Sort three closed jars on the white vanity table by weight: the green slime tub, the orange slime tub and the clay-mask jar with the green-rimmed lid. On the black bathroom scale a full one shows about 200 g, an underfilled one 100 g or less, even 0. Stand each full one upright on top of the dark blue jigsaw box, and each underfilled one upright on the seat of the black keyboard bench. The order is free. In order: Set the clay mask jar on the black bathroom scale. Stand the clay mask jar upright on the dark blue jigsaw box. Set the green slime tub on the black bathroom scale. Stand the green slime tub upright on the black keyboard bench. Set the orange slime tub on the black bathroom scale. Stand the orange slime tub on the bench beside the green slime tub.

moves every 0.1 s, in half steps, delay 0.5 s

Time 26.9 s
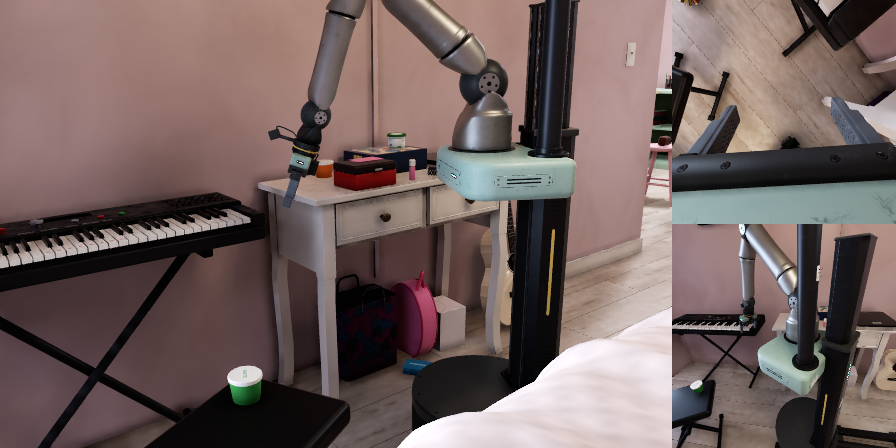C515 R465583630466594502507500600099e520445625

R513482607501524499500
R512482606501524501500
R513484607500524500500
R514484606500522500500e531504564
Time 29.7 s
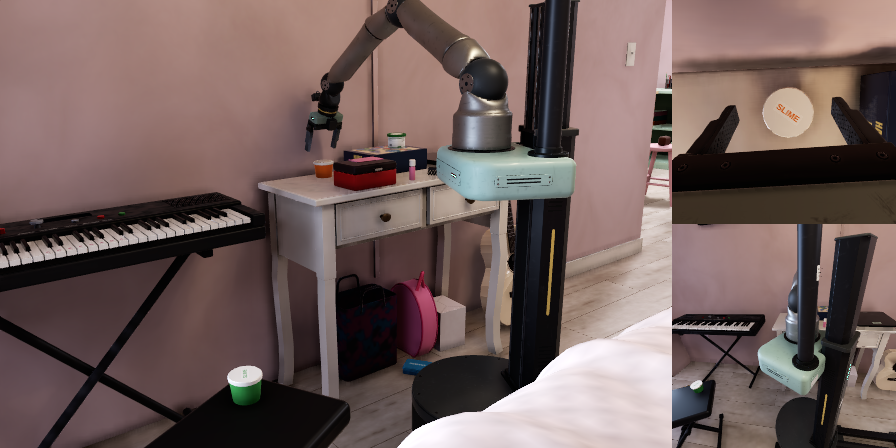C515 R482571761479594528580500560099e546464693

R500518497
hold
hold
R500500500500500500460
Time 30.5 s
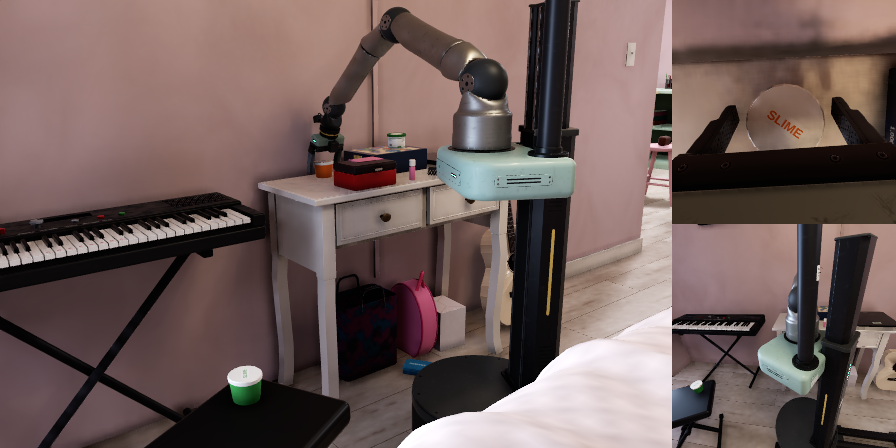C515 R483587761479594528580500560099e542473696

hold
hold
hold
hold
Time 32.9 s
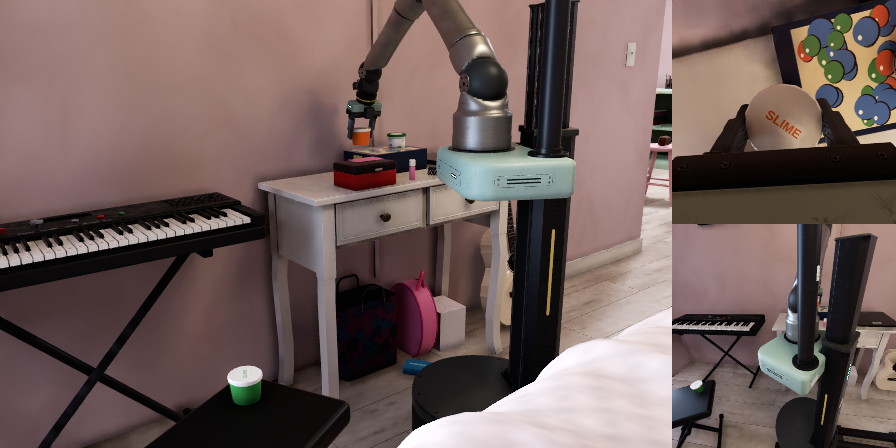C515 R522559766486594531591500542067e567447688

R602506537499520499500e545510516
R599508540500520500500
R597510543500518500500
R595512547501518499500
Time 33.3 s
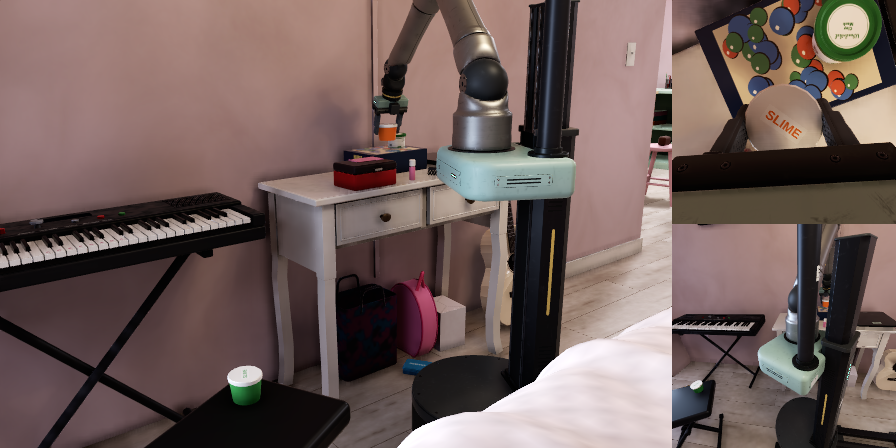C515 R545558771490594533596500527067e577444687

R594514551501518499500
R590516553500516500500
R589516554500516500500
R589520557500514500500
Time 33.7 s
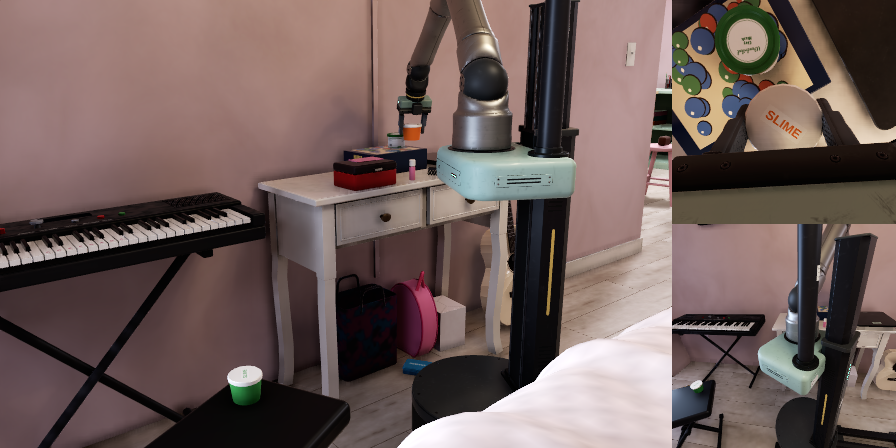C515 R567560780495594534599500513067e586447692

R585524559500514500500
R579532559503514500500
R572538555503510500500
R556546543501508499500e531570531
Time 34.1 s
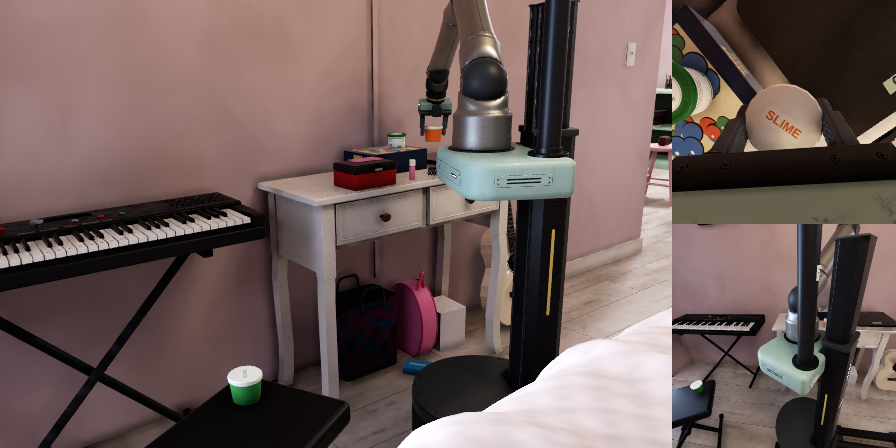C515 R591564793501594534600500498067e594456698

R535552530500506500500e522564526
R518546516e506544517
R504534504e499524510
R500520500e499512504
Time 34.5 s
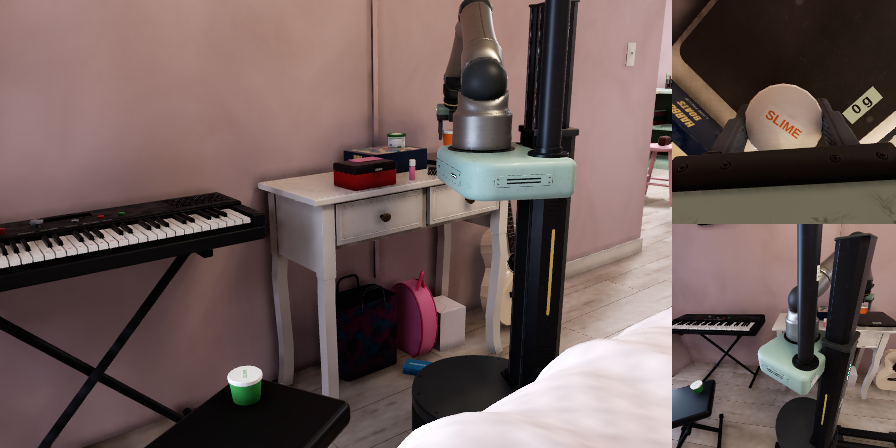C515 R606570804503594534599500490067e601470706

R500510500500500500529e499506501
Re500502500
hold
hold
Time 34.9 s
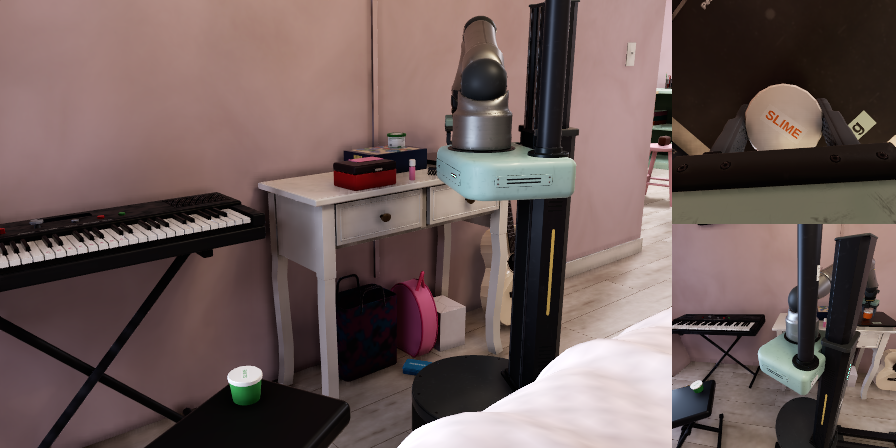C515 R611581808504594534599500487067e604481710

hold
hold
hold
hold
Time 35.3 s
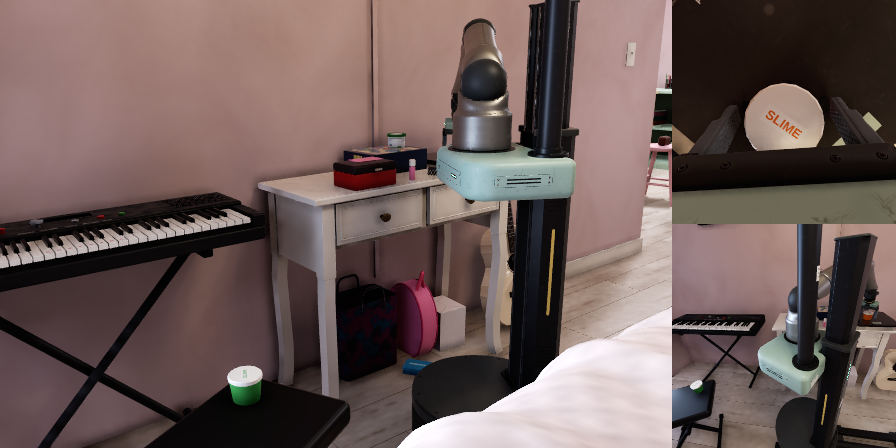C515 R611582808504594534599500487096e604481710

hold
hold
hold
R500500500500500500460
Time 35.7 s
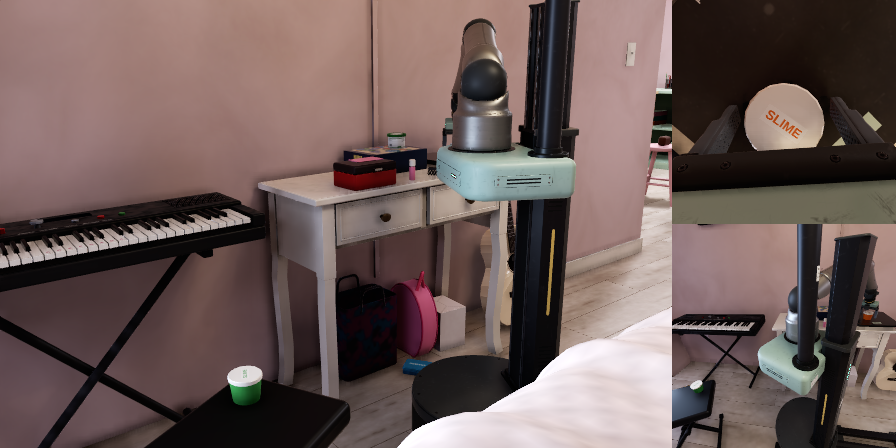C515 R611582808504594534599500487096e604481710

R500500500500500500460
R500500500500500500473
hold
R497486497500500500490
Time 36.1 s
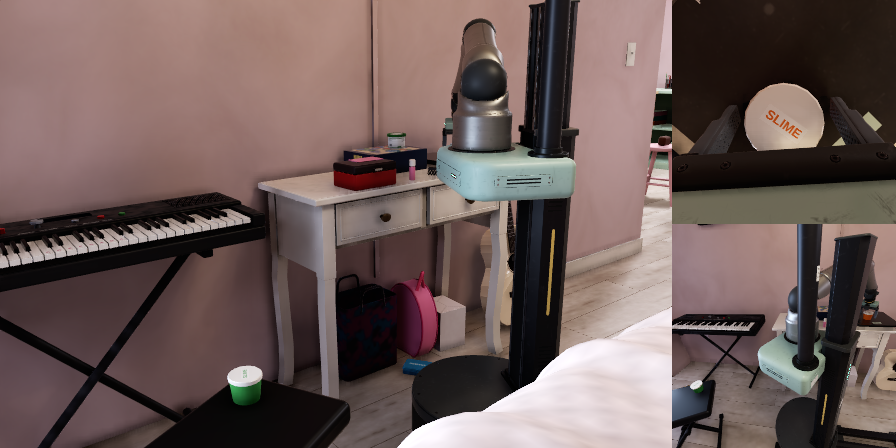C515 R611582808504594534599500487096e604481710

R493460493500500500490
R476436476501496499490
R451430444500492500500
R430438419500490500500
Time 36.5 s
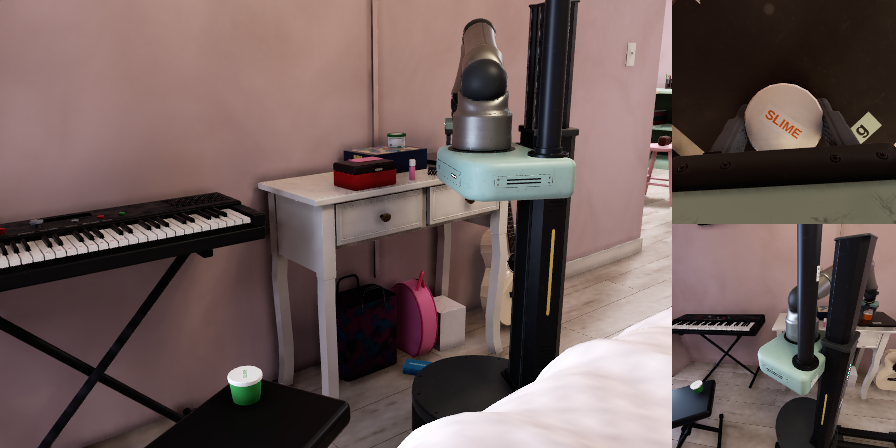C515 R611582808504594534599500487067e604481710

R420452407500488500500
R414466402497486500500
R412474400497486500500
R411480399499484501500
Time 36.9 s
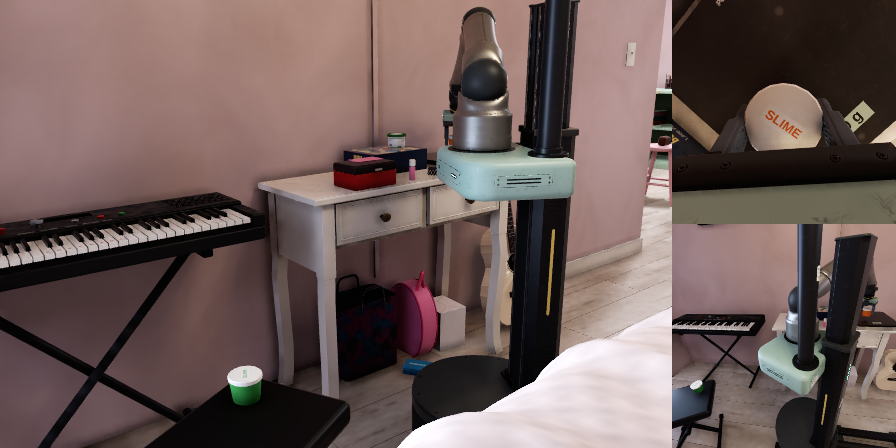C515 R605570802503594534600500490067e601468705

R412484398500482500500
R413488396500480500500
R411492396497480500500
R413494396497480500500
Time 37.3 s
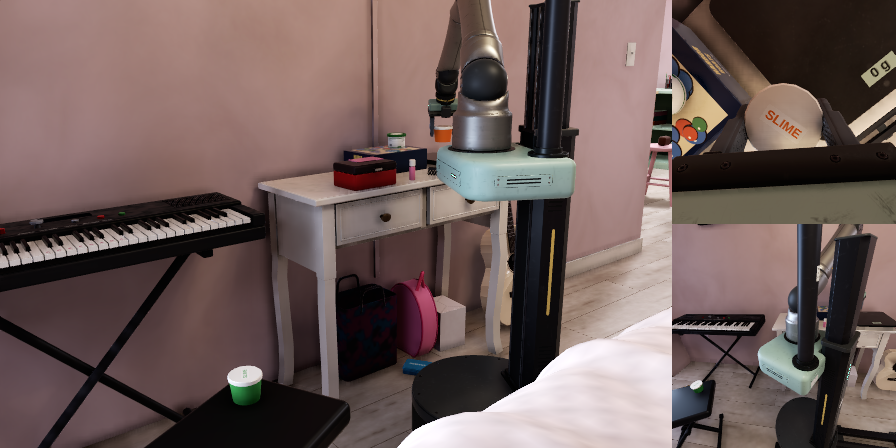C515 R587562781500594535600500500067e593448692

R413498396500478500500
R415500395500474500500
R416500393497474500500
R418502392497472500500
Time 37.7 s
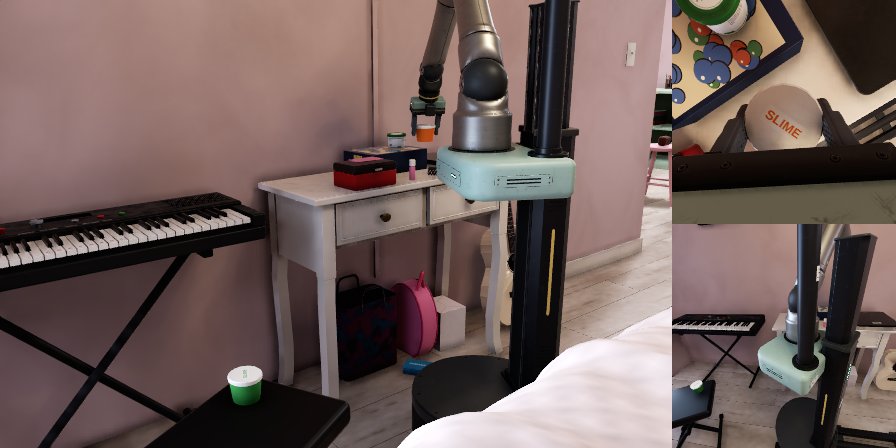C515 R567559758495594534599500515067e584436679

R419506390500470500500
R420508389500468500500
R423510389500468500500
R424514387499466501500
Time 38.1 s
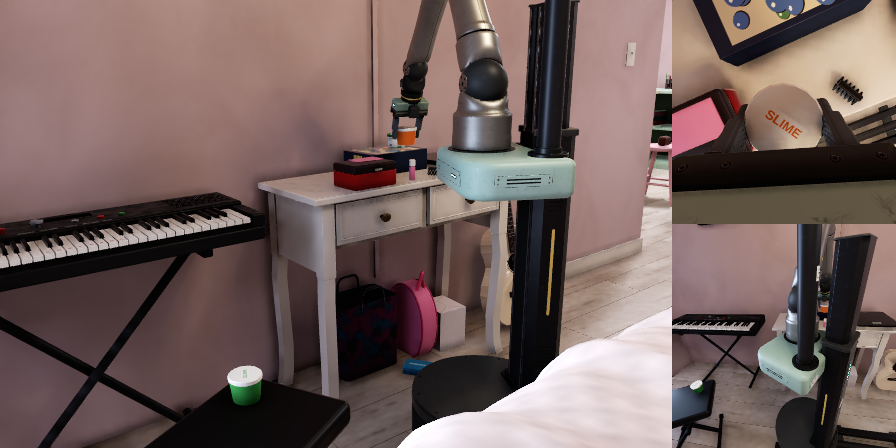C515 R548558734489594532594500533067e575429667

R427516387499464501500
R431520385499462499500
R433522381499462499500
R437524380500460500500
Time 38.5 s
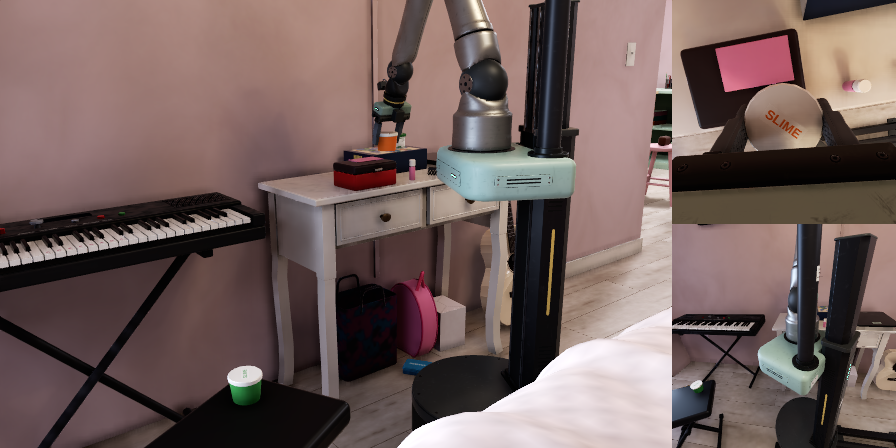C515 R530560709481594529584499555067e566426656

R442526379500458500500
R445530379499460501500e440516450
R448534379499460501500e437520445
R451536376500458500500e440524445
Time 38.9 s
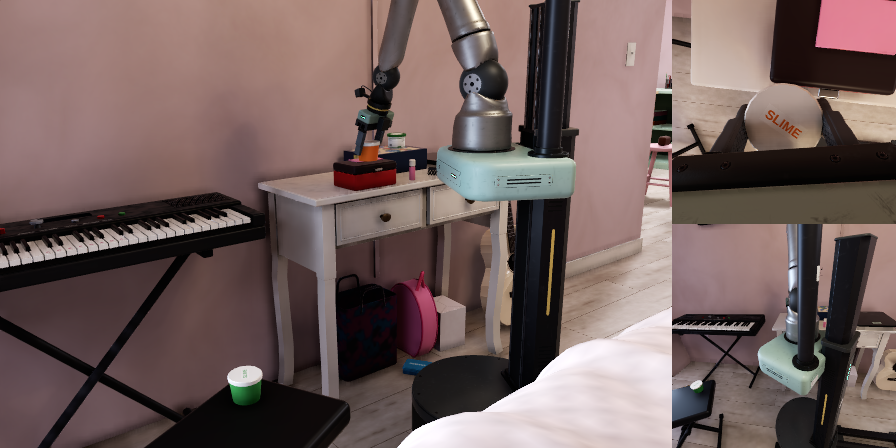C515 R514564683474594522565500576067e556426646

R455538375500460500500e442528442
R459540376500460500500e445532439
R462542376499460501500e448536433
R466544377499462501500e453540430
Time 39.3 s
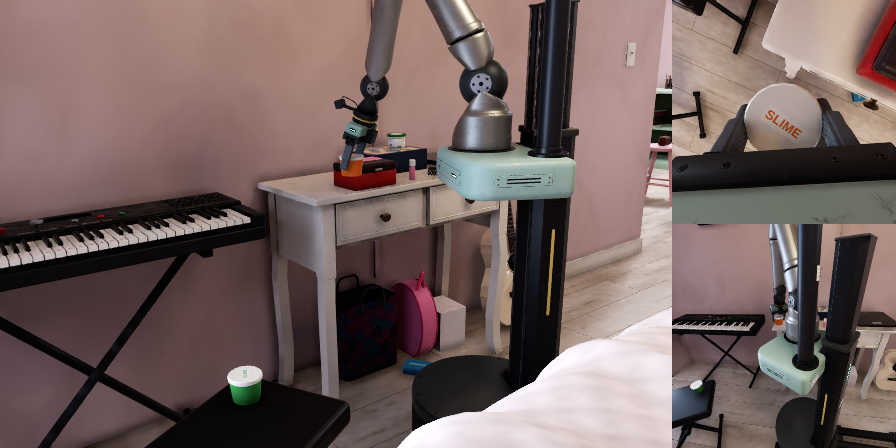C515 R502571656468594513537500593067e542429634

R469546377500464500500e456544427
R471548378500466500500e460546425
R474550378499466499500e466550425
R476552378500468500500e473554423
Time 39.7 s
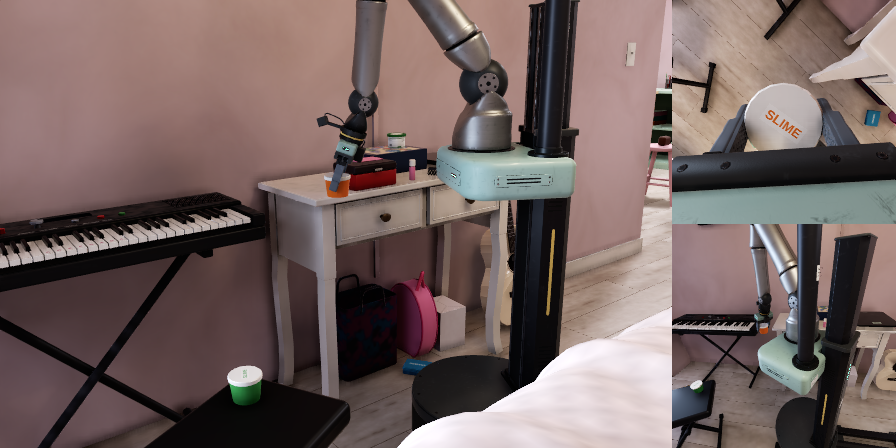C515 R492581628466594503507500600067e529437620

R478554379499470501500e478556423
R479556378499472501500e483560424
R481556379500474500500e487560428
R481558382500476500500e491564430
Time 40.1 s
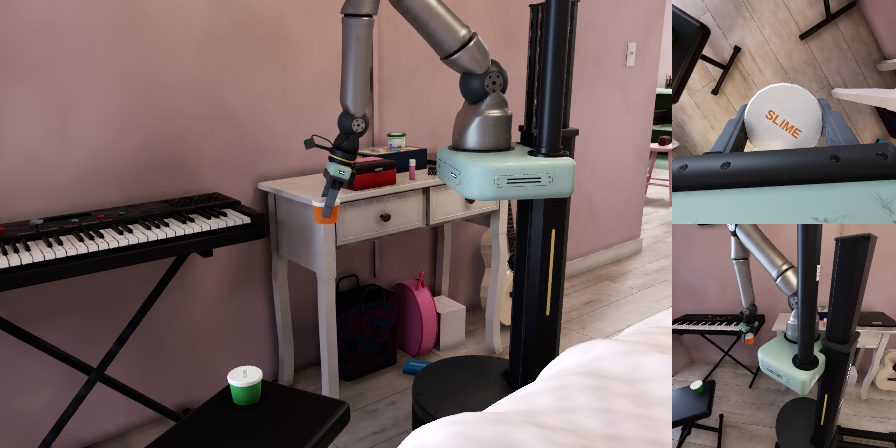C515 R486592601467594493480500598067e520447603

R482560383500478500500
R485562383500478500500
R484562385499480501500
R485562392499482501500
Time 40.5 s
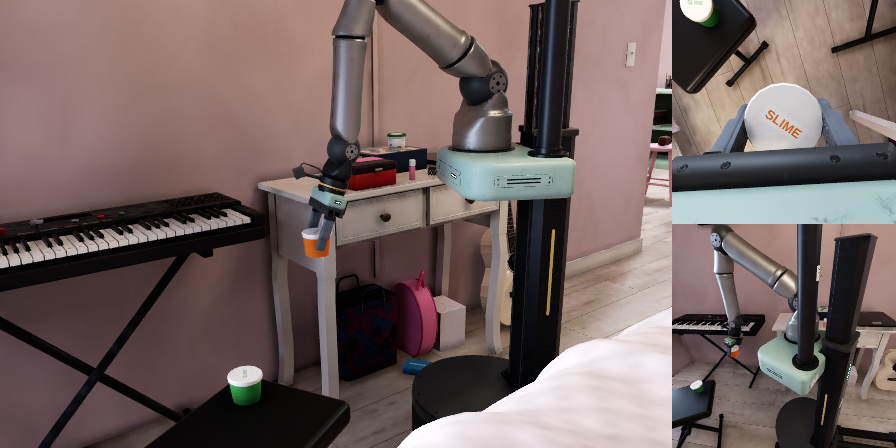C515 R481605574469594486459500591067e516461585

R488554407500486500500
R490538434500490500500
R496516469
R500502494
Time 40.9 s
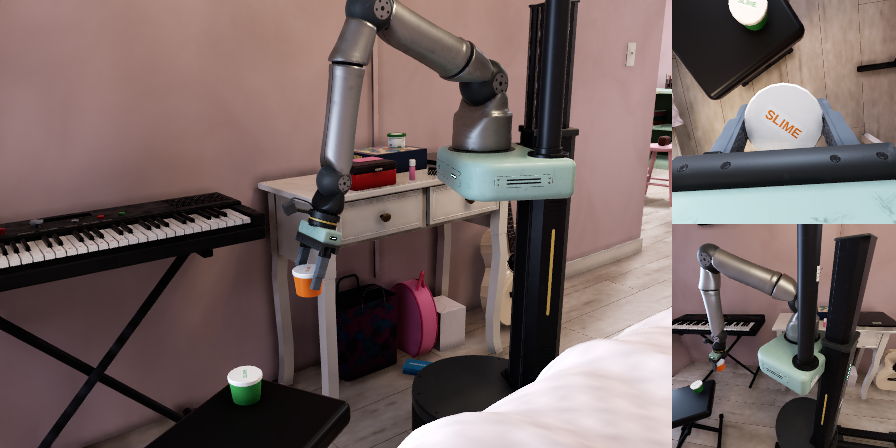C515 R477619547472594481444500583067e515477570

hold
hold
hold
R496516475500496500500
